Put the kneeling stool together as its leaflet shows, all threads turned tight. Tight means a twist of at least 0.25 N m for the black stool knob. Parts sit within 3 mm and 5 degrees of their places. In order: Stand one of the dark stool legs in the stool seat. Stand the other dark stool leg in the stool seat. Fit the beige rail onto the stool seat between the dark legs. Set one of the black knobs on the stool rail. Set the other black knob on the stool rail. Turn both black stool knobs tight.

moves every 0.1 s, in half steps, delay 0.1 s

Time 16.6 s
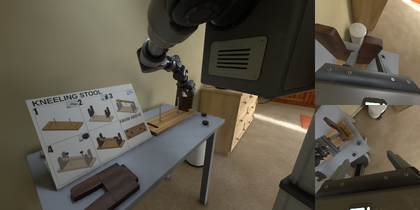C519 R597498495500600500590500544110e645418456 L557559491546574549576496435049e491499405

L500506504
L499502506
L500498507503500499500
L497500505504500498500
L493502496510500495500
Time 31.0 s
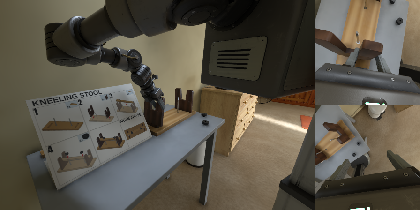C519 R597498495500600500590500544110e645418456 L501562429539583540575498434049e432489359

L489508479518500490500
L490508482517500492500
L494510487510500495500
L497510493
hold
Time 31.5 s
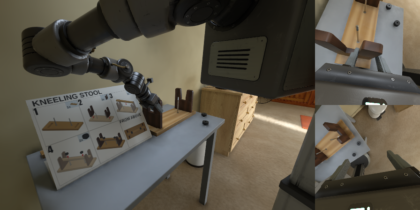C519 R597498495500600500590500544110e645418456 L499564425544575550575500433049e428495345

hold
hold
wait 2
L500502500498500499515
hold
hold
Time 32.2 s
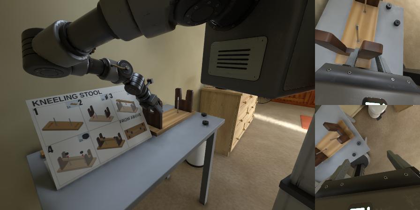C519 R597498495500600500590500544110e645418456 L499565425544574550575501433049e428495345

hold
hold
hold
L499496497
L497492493
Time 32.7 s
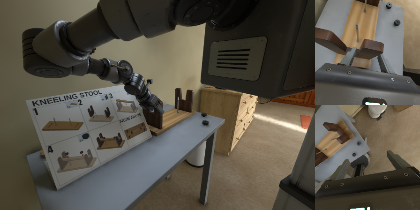C519 R597498495500600500590500544110e645418456 L499565425544575550575500433064e428495345

L490482489
L483470482
L473452479500500500497
L464432478500502500497
L453416485499504502500
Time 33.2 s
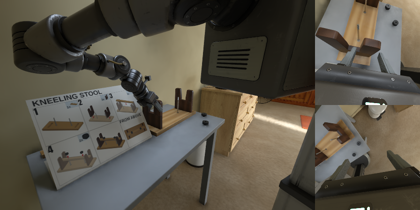C519 R597498495500600500590500544110e645418456 L496559422544575550575500433064e426491341

L445404494498506503500
L436400501495506504500e484424476
L425398503494506506500e488422481
L414402498493506507500
L405412493491506511500
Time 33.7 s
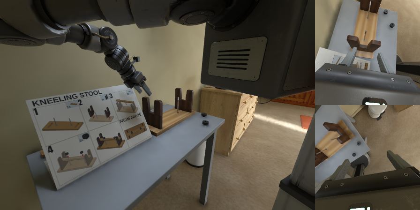C519 R597498495500600500590500544110e645418456 L481537420544577546572501431061e422475334

L396422490488506512500
L386432486486504515500
L378450484485502517500
L376472480485500521500e506450509
L375496477482500522500e508446514
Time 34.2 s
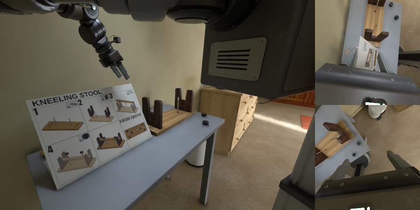C519 R597498495500600500590500544110e645418456 L456518417537585537569502428061e421462330

L375518474480500525500e509448520
L379546472480498525500e507472523
L388568473480496525500e506484528
L401590474481494523500e505498529
L411606476484494523500
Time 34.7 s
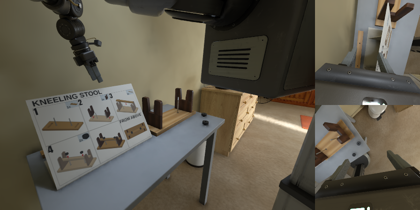C519 R597498495500600500590500544110e645418456 L427524411521595524570503428061e423453334

L427616481485494521500
L442624483486494519500
L456630484487494518500
L465634485488494516500
L472632488490496513500
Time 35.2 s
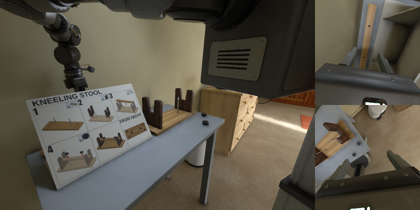C519 R597498495500600500590500544110e645418456 L410552406505599512573505432061e424462342

L479628489491496511500
L485614491492496509500
L493596496
L497570498497498505500
L498544499
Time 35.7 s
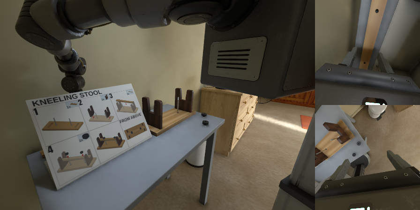C519 R597498495500600500590500544110e645418456 L405580404497600504575505434061e427478352

L500524500
L500512500
hold
hold
hold
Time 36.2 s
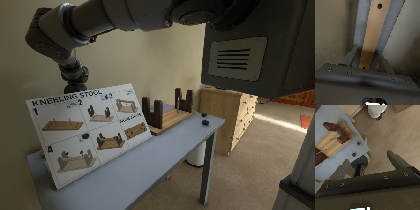C519 R597498495500600500590500544110e645418456 L405587404495600504575506434061e428482354

L503506499502500501500
L504514498
L504526498502498501500
L500530500
L500528500
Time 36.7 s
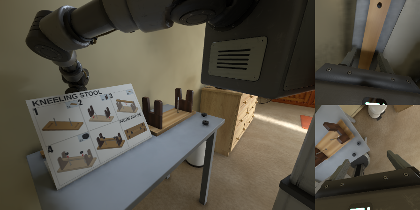C519 R597498495500600500590500544110e645418456 L406590404495600505575507435061e429484354

L500520500
L500510500
hold
hold
L500500500500500500460
L500500500500500500460
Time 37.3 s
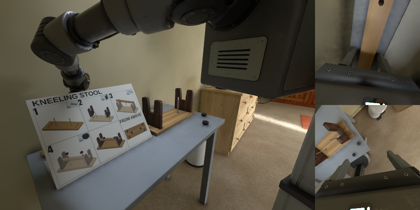C519 R597498495500600500590500544110e645418456 L406594404495600505575507435061e430487355

L500500500500500500460
L501500498500500500460
L501498498500500500490
L501500498500500500490
L500498500500500500490
